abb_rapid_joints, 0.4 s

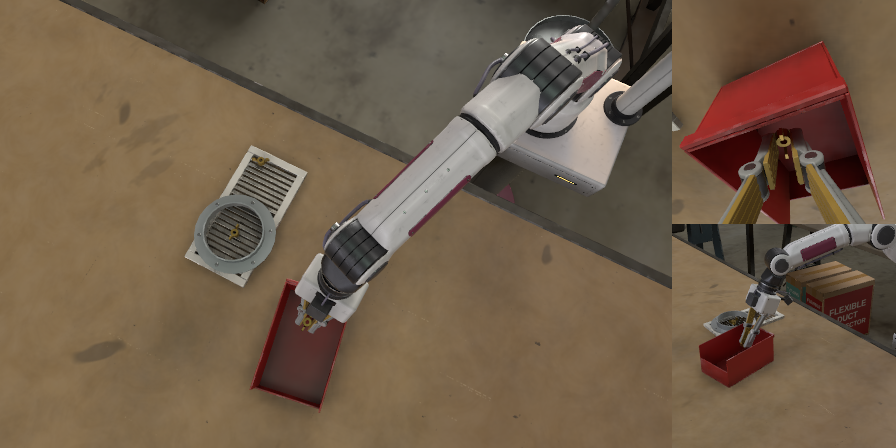R joints 20 44 63 1 49 -18, 720 -255 77, 38 -12 -92, 8 99 -10, 15. Camera 751 -194 985, -23 -11 -97, -45 89 1
MoveAbsJ [20.5,44.0,63.0,1.5,49.5,-17.9], vmax, fine, tool0;
g_MoveTo 15.0;

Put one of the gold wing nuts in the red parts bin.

MoveAbsJ [20.3,49.6,60.5,1.0,45.9,-17.6], vmax, fine, tool0;
g_MoveTo 28.2;
